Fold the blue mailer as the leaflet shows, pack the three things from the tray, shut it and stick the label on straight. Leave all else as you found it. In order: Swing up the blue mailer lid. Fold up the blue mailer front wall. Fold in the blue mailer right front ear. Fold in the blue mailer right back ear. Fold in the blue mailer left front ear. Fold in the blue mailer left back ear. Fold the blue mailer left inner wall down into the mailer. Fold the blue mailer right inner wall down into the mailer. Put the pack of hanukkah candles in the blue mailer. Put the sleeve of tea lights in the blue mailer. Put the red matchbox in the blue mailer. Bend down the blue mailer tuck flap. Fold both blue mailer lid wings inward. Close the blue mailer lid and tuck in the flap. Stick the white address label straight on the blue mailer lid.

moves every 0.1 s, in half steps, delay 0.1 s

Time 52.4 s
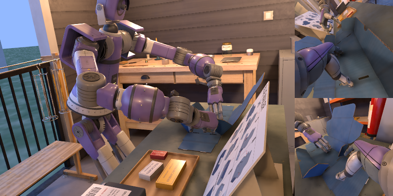C516 R541603478498574567600499504049t515503625i516591625m506544574r490540566e449550457 L565615528511599494528503596096t515511622i521394624m504393625r487393622e544556621

R502502498 Lt500497501m502516502
hold
Lt502498501
Lm501516503
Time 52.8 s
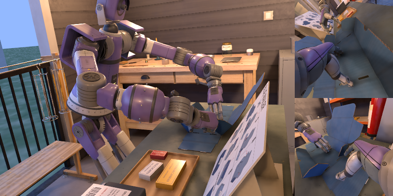C516 R541603478498574567600499504049t515503625i516591625m506544574r490540566e449550457 L565615528511599494528503596096t515511622i521394624m504393625r487393622e544556621

R502498500 L502526513t503498501
R504480501493492496500 L499496506
R504460501485484493500 L496462497m502517503
R504448503482480490500 L496430487t502500501
R499448504482480490500 L496414481502498502500t498502501m500493499
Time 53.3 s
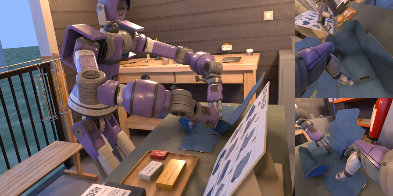C516 R542596478495580560599496513049t515503625i516591625m506544574r490540566e449546456 L565607527511599497528500596093t517509623i521394624m506409628r487393622e545552621

R499452504482480490500 L494426489498486510500t497503500m499486497e512464502
R501460504481480492500 L496444501495474517500t501503500m498487498
R506466511481478492500 L495458517492470521500t500502500
R507472516482478490500 L492472531490468520500
